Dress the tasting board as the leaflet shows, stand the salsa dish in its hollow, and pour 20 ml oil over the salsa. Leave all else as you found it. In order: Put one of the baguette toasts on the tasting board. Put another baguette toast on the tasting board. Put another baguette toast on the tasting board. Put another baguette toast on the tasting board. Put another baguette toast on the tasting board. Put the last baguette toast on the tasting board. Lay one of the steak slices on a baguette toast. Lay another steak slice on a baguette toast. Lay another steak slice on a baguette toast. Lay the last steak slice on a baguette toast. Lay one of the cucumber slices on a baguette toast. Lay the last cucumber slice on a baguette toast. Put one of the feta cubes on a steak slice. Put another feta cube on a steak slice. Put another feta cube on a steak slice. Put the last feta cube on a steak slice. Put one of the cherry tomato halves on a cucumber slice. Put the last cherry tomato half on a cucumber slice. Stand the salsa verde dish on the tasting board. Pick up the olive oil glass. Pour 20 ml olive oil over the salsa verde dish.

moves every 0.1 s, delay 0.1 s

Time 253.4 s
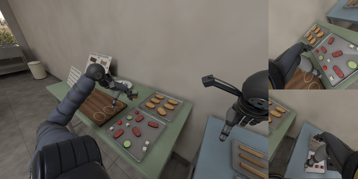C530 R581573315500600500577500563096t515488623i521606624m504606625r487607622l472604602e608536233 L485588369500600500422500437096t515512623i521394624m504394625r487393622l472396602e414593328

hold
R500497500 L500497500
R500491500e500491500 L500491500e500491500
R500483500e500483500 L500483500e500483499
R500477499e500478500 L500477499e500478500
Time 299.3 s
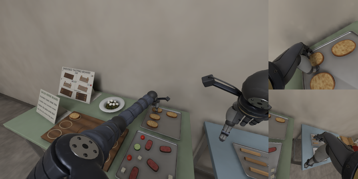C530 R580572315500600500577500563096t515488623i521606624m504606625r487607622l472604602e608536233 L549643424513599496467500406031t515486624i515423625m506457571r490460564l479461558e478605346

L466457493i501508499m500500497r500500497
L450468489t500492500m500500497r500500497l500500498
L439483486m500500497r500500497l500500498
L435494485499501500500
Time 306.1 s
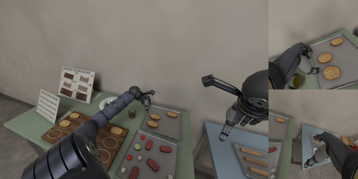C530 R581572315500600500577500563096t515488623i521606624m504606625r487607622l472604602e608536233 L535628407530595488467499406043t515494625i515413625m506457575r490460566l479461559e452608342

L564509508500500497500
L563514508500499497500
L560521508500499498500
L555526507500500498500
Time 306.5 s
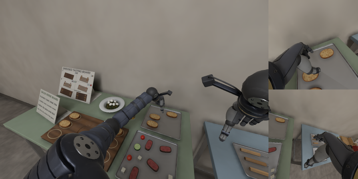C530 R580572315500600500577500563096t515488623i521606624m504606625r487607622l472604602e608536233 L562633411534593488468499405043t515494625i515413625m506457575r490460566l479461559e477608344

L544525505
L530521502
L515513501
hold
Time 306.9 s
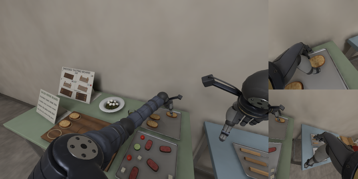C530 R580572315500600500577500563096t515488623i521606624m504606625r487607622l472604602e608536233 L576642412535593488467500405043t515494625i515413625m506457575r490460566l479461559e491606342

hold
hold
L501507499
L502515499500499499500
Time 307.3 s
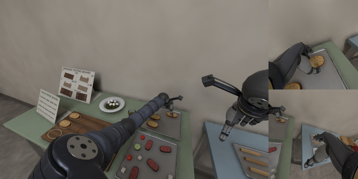C530 R581572315500600500577500563096t515488623i521606624m504606625r487607622l472604602e608536233 L577643412535593488467500405043t515494625i515413625m506457575r490460566l479461559e491607342

L501517499
L500515499t500497500i500504500
L500510499t500496500i500505500
hold
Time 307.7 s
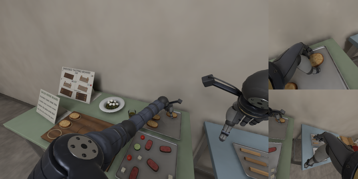C530 R580572315500600500577500563096t515488623i521606624m504606625r487607622l472604602e608536233 L577649412536593488468500405041t515492625i515415625m506457575r490460566l479461559e492608341

Lt500496500i500505500
L500500500i500505500
Lt500497500i500505500
Lt499496500i500505500
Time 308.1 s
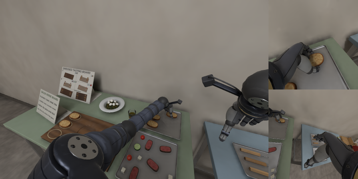C530 R581572315500600500577500563096t515488623i521606624m504606625r487607622l472604602e608536233 L577649412536593488468500405034t516489625i515422626m506457575r490460566l479461559e492608340

L499498500t499501500i500501500
L497488499t500496500i501504500m500500499r500500499
L493478496t501492499i501508499m500500497r500500497l500500497
L477475487500501500500
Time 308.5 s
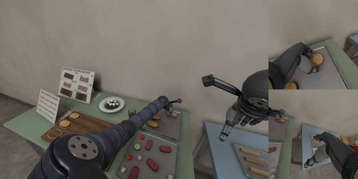C530 R580572315500600500577500563096t515488623i521606624m504606625r487607622l472604602e608536233 L576646412536593488468500405033t515488625i515423626m506457574r490460566l479461559e491608341

L459479478t500491499i500509499m500500497r500500497l501500497
L448486473m500500497r500500497l501499498
L446493471m500500497r500500497l501499498
L446498470499501500500t501492500m500500497r500500497l500500498
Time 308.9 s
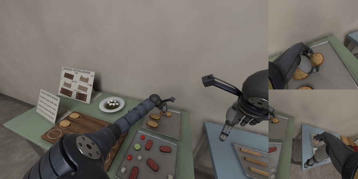C530 R581572315500600500577500563096t515488623i521606624m504606625r487607622l472604602e608536233 L558638402536593489468501405031t515487624i515424626m506457570r490460562l479460556e473614339

L446500470m500500497r500500497l500500498e436501486
L445500470
L445500470499501500500m500500497r500499498l500499498
L445500471499502500500
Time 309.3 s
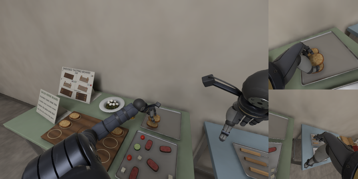C530 R581572315500600500577500563096t515488623i521606624m504606625r487607622l472604602e608536233 L531638387536593488467501406031t516487625i515425626m506457566r490460558l479460553e438615330

L446500471
L446501470m500499499r499499499l500499499
L446501470
L445500470500501501500
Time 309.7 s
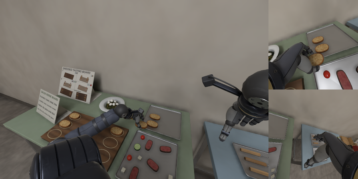C530 R581572315500600500577500563096t515488623i521606624m504606625r487607622l472604602e608536233 L508638374536592487466500406031t516487625i515425626m506456564r490459557l478458552e416611313

L445500471m500499499r500498499
L445500471499501500500
L445500471499501500500e477488437
L445500472e493501432
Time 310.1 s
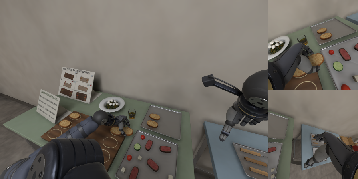C530 R581572315500600500577500563096t515488623i521606624m504606625r487607622l472604602e608536233 L487638362536592487465500406032t516487625i515425626m506455563r490457556l478458551e405607294

L447501473e510515433
L458501477e515514448
L470501483500501501500e513508466
L484501491e507504483
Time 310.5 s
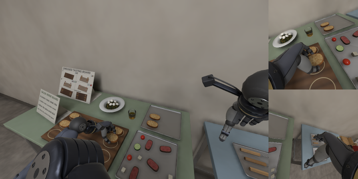C530 R581572315500600500577500563096t515488623i521606624m504606625r487607622l472604602e608536234 L467638352535593487464500407032t516487625i515425626m506455563r490457556l478458551e406610267

L495501498e502502496
L499501500499500500500
hold
L500501500
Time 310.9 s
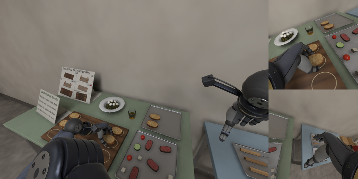C530 R581572315500600500577500563096t515488623i521606624m504606625r487607622l472604602e608536233 L464638350535593486464500407032t516487625i515425626m506455563r490457556l478458551e408611262

L501507501
L502514502
L501515502
L501513501t500494499i501506499
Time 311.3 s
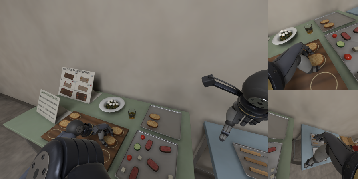C530 R581572315500600500577500563096t515488623i521606624m504606625r487607622l472604602e608536233 L465642351535593486464500407032t516487625i515425626m506455563r490457556l478458551e409612263

Lt500498500i500502500
Lt500501500i500499500
Lt500502500i500498500
Lt500503500i500497500
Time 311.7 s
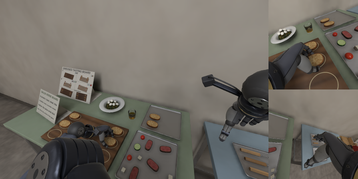C530 R581572315500600500577500563096t515488623i521606624m504606625r487607622l472604602e608536233 L465645351535593486464500407035t515489625i515423626m506455563r490457556l478458551e410613262

Lt500504500i500496500
Lt500506500i500491500m500501505r500502503l501502502
Lt500503500i500493500m500502507r500501503l500501503
Lt500501500m500502508r500502507l501502506
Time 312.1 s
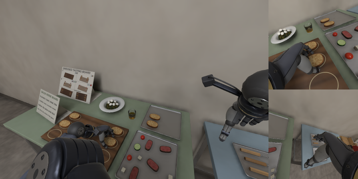C530 R581572315500600500577500563096t515488623i521606624m504606625r487607622l472604602e608536233 L465645351535593486464500407043t515494625i515415626m506456567r490458559l479460553e410613262

L501498500t500499500m500500506r500501505l500501504
L505489503r500500504l500500503
L512479509m500499502r500500502l500500502
L528480520501500502500m500500501r500500502
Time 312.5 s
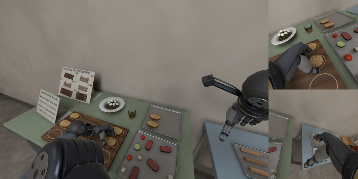C530 R581572315500600500577500563096t515488623i521606624m504606625r487607622l472604602e608536234 L468640353535593486464500407043t515493625i515414626m506456573r490459564l478460558e409613266

L543486531501500503500
L551492537502500504500r500500501l500500501
L553496539502501505500
L554498538502501505500
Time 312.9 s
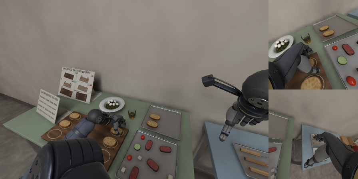C530 R581572315500600500577500563096t515488623i521606624m504606625r487607622l472604602e608536233 L488636368529595488463499407042t515493625i515414626m506456574r490459565l478460559e414617295

L554499537503500505500
L553500537503500505500e538499558
L553501537502500504500
L554503537502500504500
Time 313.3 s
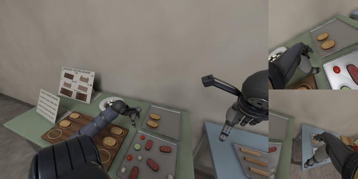C530 R581572315500600500577500563096t515488623i521606624m504606625r487607622l472604602e608536233 L508636383522597490463499407042t515493625i515414626m506456574r490459565l478460559e425617316

L554505537503501504500
L553507536503501504500
L551509534502501503500
L543510527502500502500
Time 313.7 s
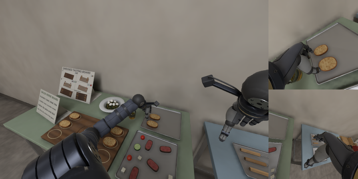C530 R580573315500600500577500563096t515488623i521606624m504606625r487607622l472604602e608536233 L533639401515599493462499407042t515493625i515414626m506456574r490459565l478460559e454614337

L531509519502500502500
L517506509
hold
hold
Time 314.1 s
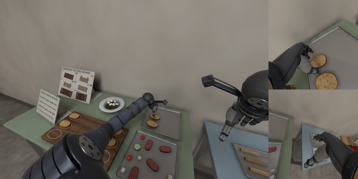C530 R580573315500600500577500563096t515488623i521606624m504606625r487607622l472604602e608536233 L541641407512599495462500407042t515493625i515414626m506456574r490459565l478460559e463613340

hold
hold
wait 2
L501500499
hold
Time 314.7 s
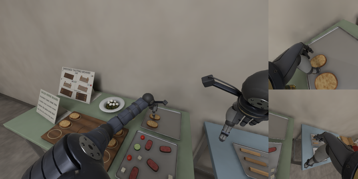C530 R580573315500600500577500563096t515488623i521606624m504606625r487607622l472604602e608536233 L541642407513599495462500407042t515493625i515414626m506456574r490459565l478460559e463614339

hold
hold
L501508500
L501515499
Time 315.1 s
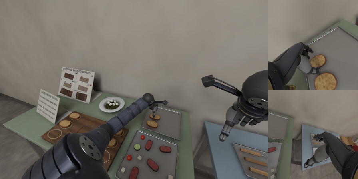C530 R581573315500600500577500563096t515488623i521606624m504606625r487607622l472604602e608536233 L542643407513599495462500407042t515493625i515414626m506456574r490459565l478460559e464614339

L501518498
L501515499t499497500i500503500
L501510500
L500504500t500497500i500504500
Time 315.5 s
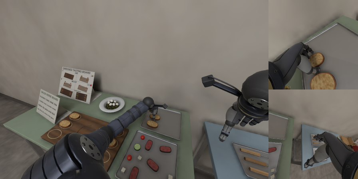C530 R581573315500600500577500563096t515488623i521606624m504606625r487607622l472604602e608536233 L542649406513599495462500407040t515491625i515416626m506456574r490459565l478460559e464616337

Lt500497500i500504500
Lt500497500i500504500
Lt500497500i500505500
Lt500497500i500505500
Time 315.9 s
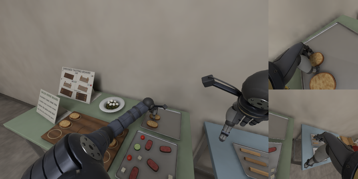C530 R581573315500600500577500563096t515488623i521606624m504606625r487607622l472604602e608536233 L542650406513599495462500407034t515488625i515421626m506456574r490459565l478460559e464616337

Lt500496500i500502500
Lt501497500i501503500
Lt501493499i501508499m500500497r500500498l501500498
L499499500r500500497
Lt500492499i500510499m500500497l501500497
Lt500491499i501509499m500500497r500500497
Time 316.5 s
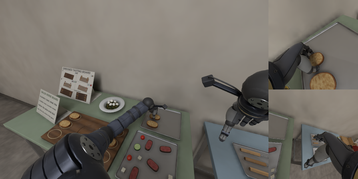C530 R581573315500600500577500563096t515488623i521606624m504606625r487607622l472604602e608536233 L542649406513599495462500407032t515487624i515423626m506456571r490459563l479460557e464616337

Lm500500497r500500497l500500498
Lm500500497l500500498
L500492499m500500497r500500497l500499498
L500479499
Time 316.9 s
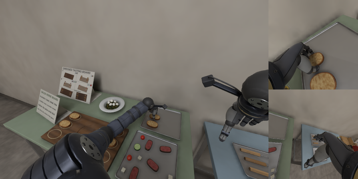C530 R580573315500600500577500563096t515488623i521606624m504606625r487607622l472604602e608536233 L542648406513599495462500407031t515486624i515424626m506456567r490459560l479460554e464616337

L490465498m500500497r500499497l500499498
L474457494
L457462490
L444475487m500499499r500499499l500499499
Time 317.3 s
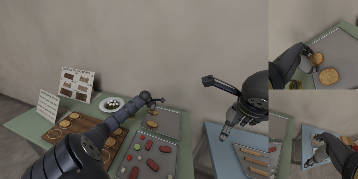C530 R580573315500600500577500563096t515488623i521606624m504606625r487607622l472604602e608536233 L531632404513599495463501407031t515486624i515424626m506456564r490459557l478459552e454612339

L438488485499500500500
L435496485
L435499485e450499469
L435500484e458504463
